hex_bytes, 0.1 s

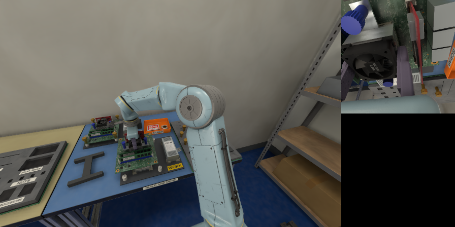R -179 427 458, 0 100 0, -27 0 96, 58. Camera 526, 0 53 85, 100 0 0

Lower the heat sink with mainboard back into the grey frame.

7D27F4853800800800521
